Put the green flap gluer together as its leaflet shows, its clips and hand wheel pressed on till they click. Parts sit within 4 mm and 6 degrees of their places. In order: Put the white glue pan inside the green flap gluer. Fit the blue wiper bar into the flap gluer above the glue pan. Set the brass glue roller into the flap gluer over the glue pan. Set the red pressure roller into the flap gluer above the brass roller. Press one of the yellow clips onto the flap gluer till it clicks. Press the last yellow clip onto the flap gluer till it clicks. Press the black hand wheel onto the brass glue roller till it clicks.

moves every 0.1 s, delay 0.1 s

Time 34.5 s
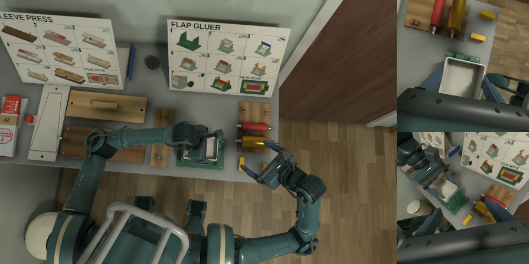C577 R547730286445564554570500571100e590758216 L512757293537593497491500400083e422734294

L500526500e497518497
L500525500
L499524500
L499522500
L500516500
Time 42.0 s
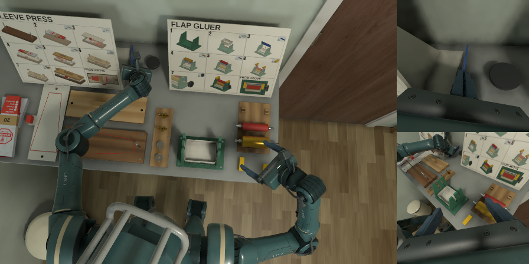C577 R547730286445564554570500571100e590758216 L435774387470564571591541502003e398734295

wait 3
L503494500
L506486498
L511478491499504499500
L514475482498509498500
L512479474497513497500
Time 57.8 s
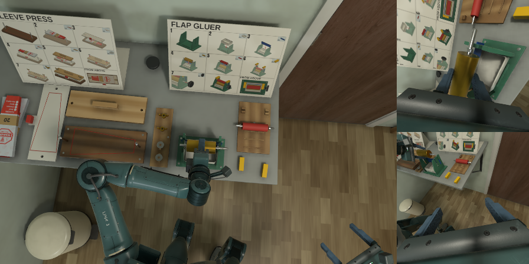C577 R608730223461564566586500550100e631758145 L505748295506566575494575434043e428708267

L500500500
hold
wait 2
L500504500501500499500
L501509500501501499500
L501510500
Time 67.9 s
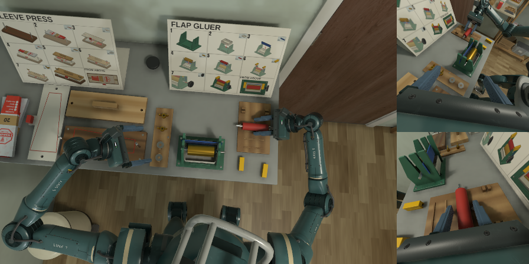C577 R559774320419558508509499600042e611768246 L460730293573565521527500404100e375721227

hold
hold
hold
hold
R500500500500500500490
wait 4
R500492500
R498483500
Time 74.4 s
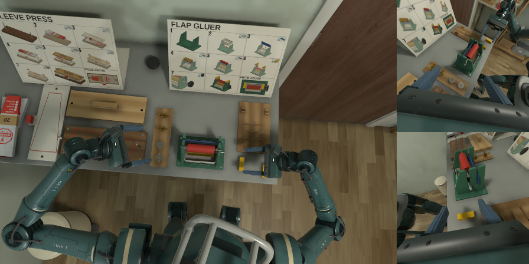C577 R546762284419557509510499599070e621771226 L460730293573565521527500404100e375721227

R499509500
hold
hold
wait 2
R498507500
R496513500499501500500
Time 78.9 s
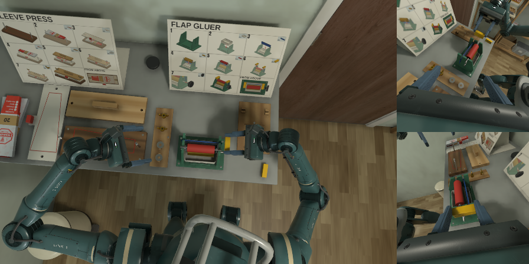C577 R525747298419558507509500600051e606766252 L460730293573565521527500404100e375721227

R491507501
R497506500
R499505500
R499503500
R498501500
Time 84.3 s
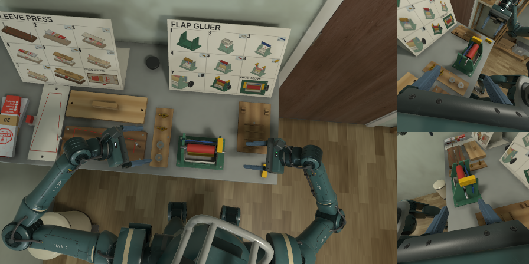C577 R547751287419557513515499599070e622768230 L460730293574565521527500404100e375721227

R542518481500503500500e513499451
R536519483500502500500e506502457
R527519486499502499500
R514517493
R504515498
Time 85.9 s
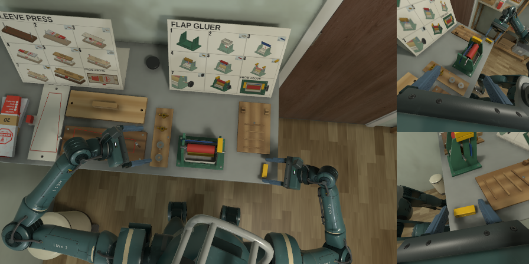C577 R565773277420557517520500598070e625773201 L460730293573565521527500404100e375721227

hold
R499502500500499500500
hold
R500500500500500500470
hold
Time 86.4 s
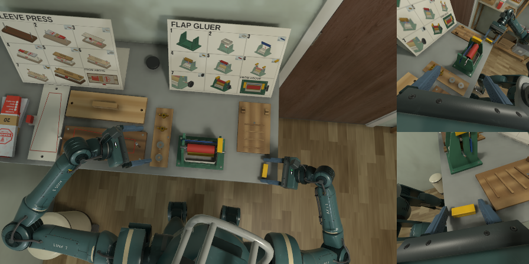C577 R565776278420557516520500598070e623774201 L460730293573565521527500404100e375721227

hold
hold
hold
hold
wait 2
R500492500
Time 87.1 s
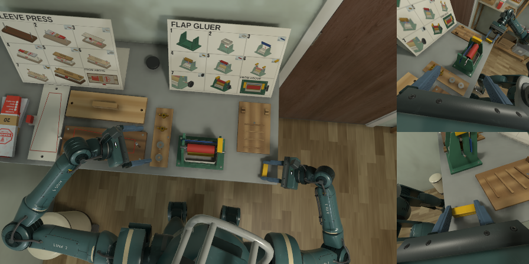C577 R565776278420557516520500598051e623774201 L460730293573565521527500404100e375721227

R498482501
R490472503500499500500
R479466507
R468464510500498500500e499495542
R460466513e492497551
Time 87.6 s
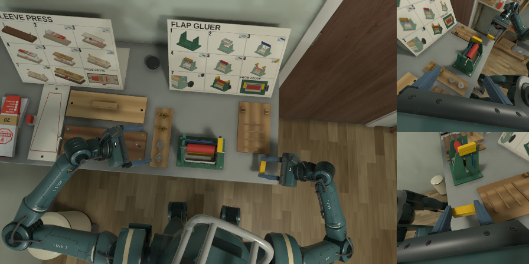C577 R558763280420558516519500598051e626771209 L460730293573565521527500404100e375721227

R456467514500498501500e486496556
R455468514501497501500e481494556
R454471515501497500500e475492556
R452475515500498500500e469491554
R450482516500498500500
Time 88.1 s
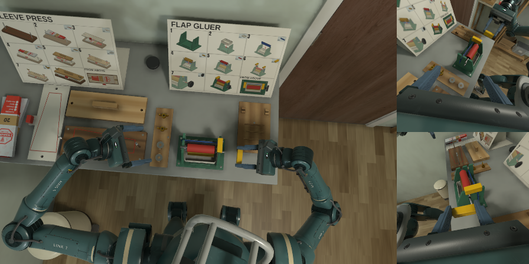C577 R534746287419558512514500599051e617767239 L460730293573565521527500404100e375721227

R447487517
R448493518500499501500
R448498518500498501500
R452502517
R457504514500499500500
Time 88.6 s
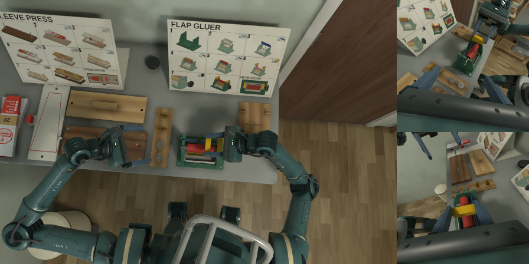C577 R506742297419558508510500599051e598762261 L460730293573565521527500404100e375721227

R473508509e477503507
R488512505
R497509502500500501500
hold
R500501501
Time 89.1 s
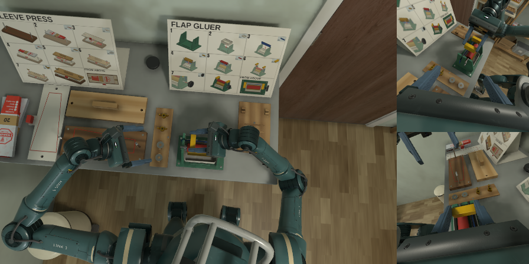C577 R496746300419558508510500600051e588763265 L460730293573565521527500404100e375720227

hold
R500501500
hold
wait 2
R496501501
R490502501
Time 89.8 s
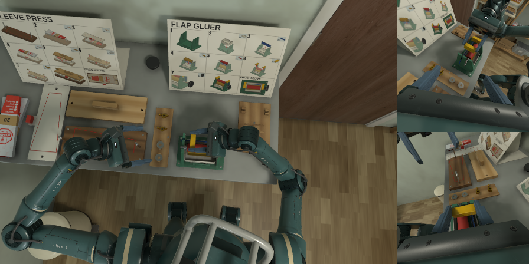C577 R496746300419558508510500600051e588763265 L460730293573565521527500404100e375720227

R483504501
R480505501
R485506501
R492506501501500500500
R497506501
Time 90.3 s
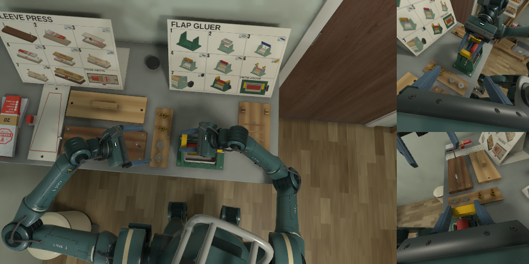C577 R488749301419558508510500600051e582764266 L460730293573565521527500404100e375720227

R499505500
R499503500
R498501500
R497500500
R498500500
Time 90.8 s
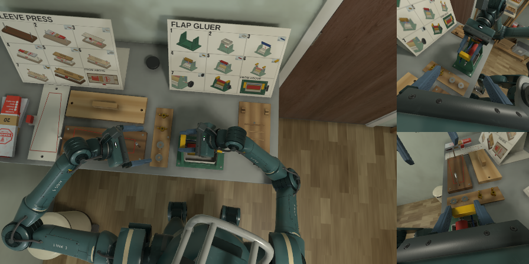C577 R487751301419558508510499600051e582765266 L460730293573565521527500404100e375720227

R498501500
R499503500
R499505500
R500505500
R500503500
hold
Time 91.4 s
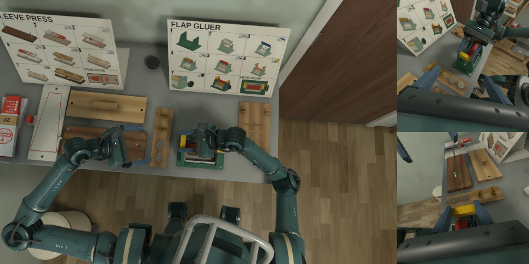C577 R487752301419558508510499600051e582765265 L460730293573565521527500404100e375720227

hold
R500504500
R500506500
R500508500
R500511500
R500513500
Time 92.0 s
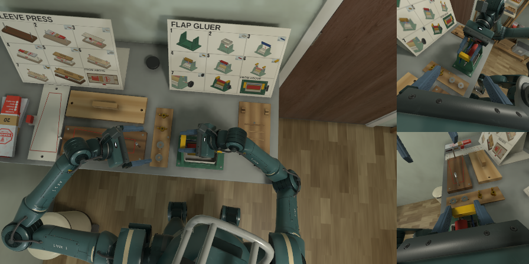C577 R487752301418557509510498600051e583766264 L460730293573565521527500404100e375720227

R500516500
R500518500
R499520500
R499522500
R500501501500500500500
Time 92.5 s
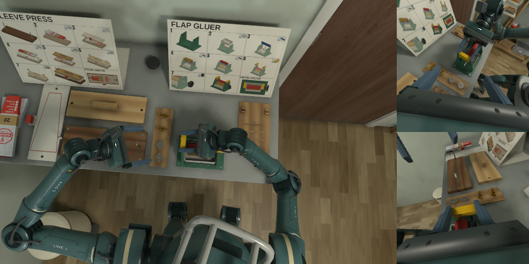C577 R487752301417555509510498600051e583767264 L460730292573565521527500404100e375720227

hold
hold
R500501501
hold
hold
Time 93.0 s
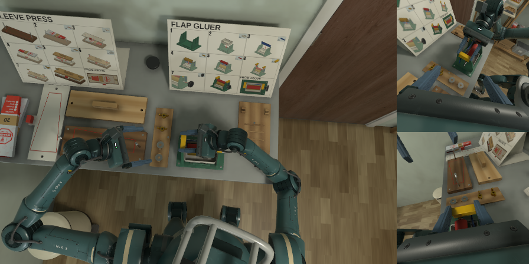C577 R487752301417555509510498600051e583767264 L460730292573565521527500404100e375721227

R500500501
R500499501 L500501501
R500498501
R500497501
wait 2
R500499501
R500500501500500500510
R500500501500500500509
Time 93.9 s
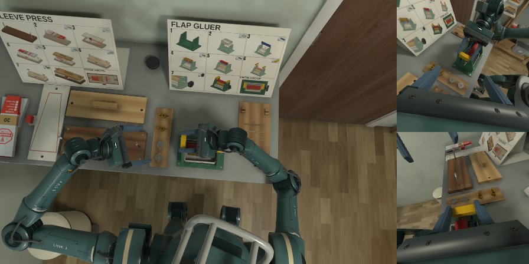C577 R487752301417556509509499600051e583767264 L460730293573565521527500404100e375720227

hold
hold
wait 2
R502493500 L499503510500497500472
R505484498 L499507522500493500500
R507475490 L499510531501490499500
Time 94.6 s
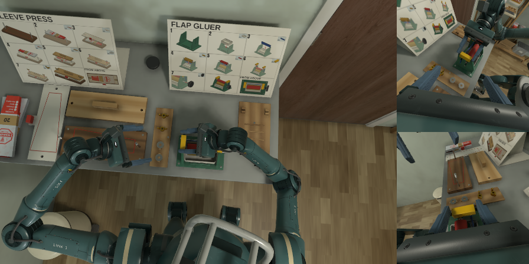C577 R488751301417556509509499600060e583766264 L460731295573565522529500404096e375720227

R506469480500500500540 L499512537501488499500
R502469466 L498514544501486499500
R498472455 L498515551501484499500
R497476453e494492506 L497516553502483499500
R497478455 L497516554502482499500
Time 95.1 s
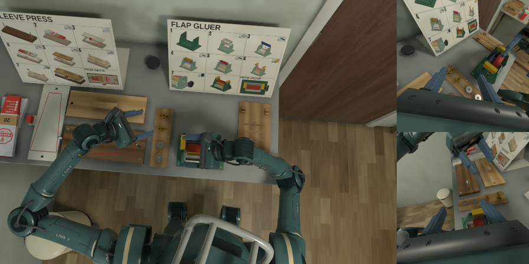C577 R489736287417555509510499600084e585759268 L459738316567563539550501413072e377722237

R497483466 L496517553501482499500
R498489478 L496517553501482499500e513501528
R499495490 L496516552502482499500e515500528
L496515553502482500500
L496516553502482500500
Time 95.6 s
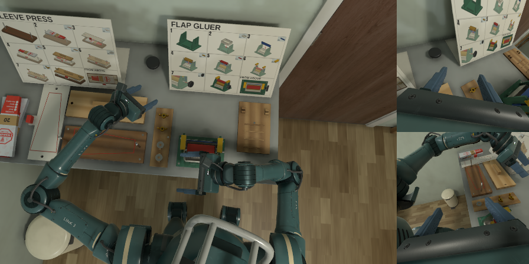C577 R488728271417555509510499600100e581755271 L457747345552561560575501434072e384723252

L496516553502482499500
L495516553502483499500
L495516552501483499500
L496517548501484499500
L497518541502486499500e529505523
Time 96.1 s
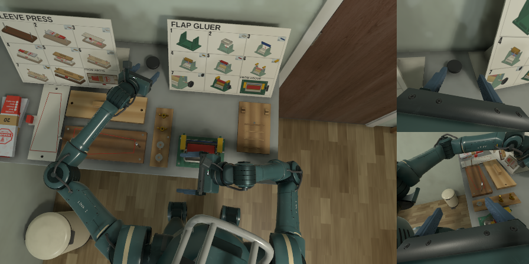C577 R488728271417555508509499600100e581755271 L455755374531559575592501461072e398726269

L498517527501491500500
L499513514501496500500
L500508505
L500503501
hold
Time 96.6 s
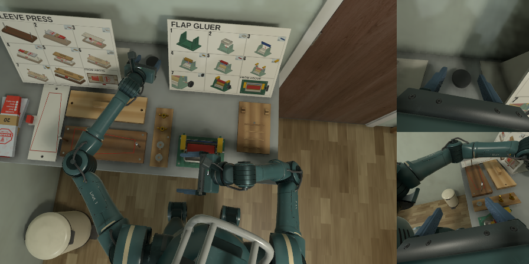C577 R488728271417555508509499600100e581755271 L455763387521557579597500474072e408729277

hold
hold
L501507503
L503514506
L504520508499500500500
L504520508
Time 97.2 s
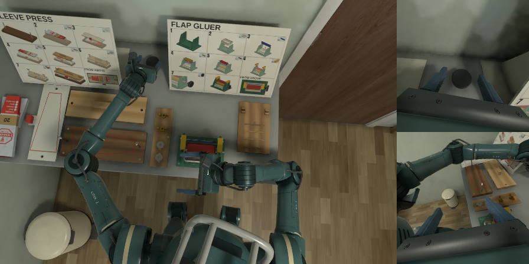C577 R488728271417555508509499600100e581755271 L455767388521557579597500474072e409730277

L502518507
L501515505
L501508503
L500503501
hold
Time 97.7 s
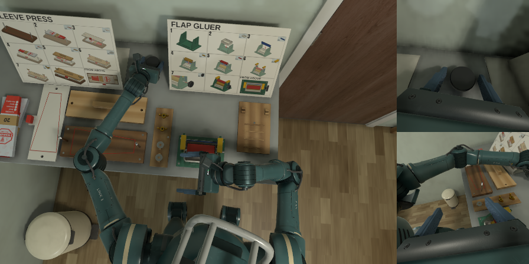C577 R488728271417555508509499600100e581755271 L457775391521558579597500474072e414734280

L499500500500500500472
L500500500
hold
hold
hold
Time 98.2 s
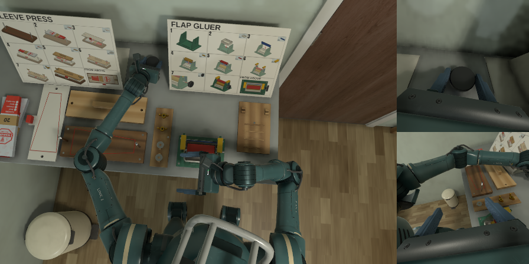C577 R488728271417555508509499600100e581755271 L457775391521558579597500474056e414734280

hold
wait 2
L500493500
L500484499
L500472497
L500463493
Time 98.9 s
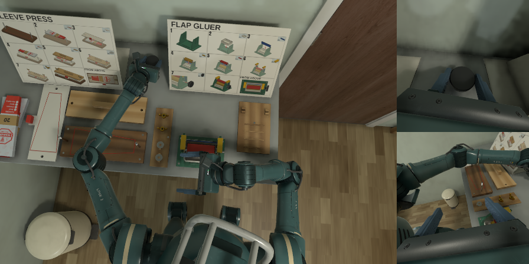C577 R488728271417555508509499600100e581755271 L457772391521558579597500474055e414733280

L500455488
L499454484
L499452482e484478491
L499452481e487477491
L499454482
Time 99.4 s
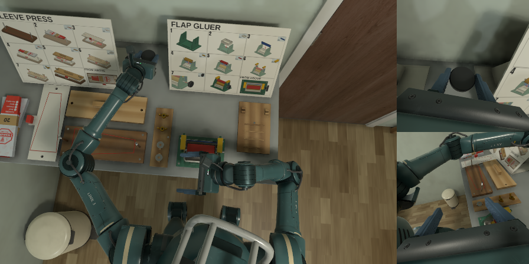C577 R488728271417555508509499600100e581755271 L456749384521558579597500474055e406723276

L499460484
R500500500 L499469488500500499500
L499481492
L500491497
hold
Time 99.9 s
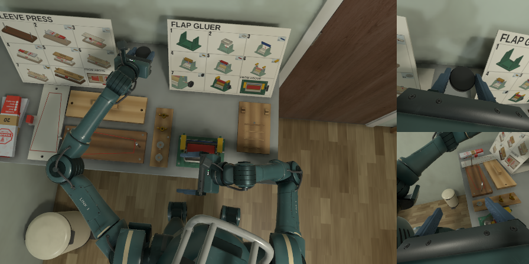C577 R488728271417555508509499600100e581755271 L455730376521558579597500474055e402715272

hold
hold
B499499501
B498496502
B495491505
B492487507
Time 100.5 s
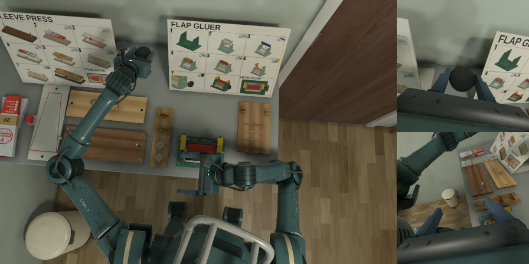C577 R488728270417555508509499600100e581755271 L456729375521558579597500474055e403715272

B490482510
B488478512
B485475514
B483472516
B482468518
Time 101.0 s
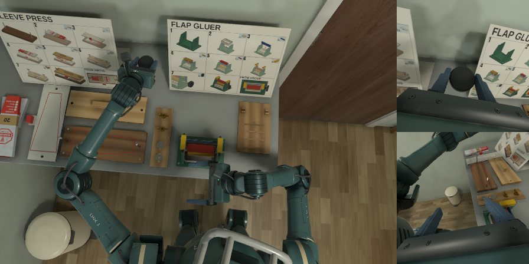C577 R496728262417555504505499600100e588755267 L459729366518558580598500479055e410715261

B481466519
B480464520
B479463520
B479462521
B479462521
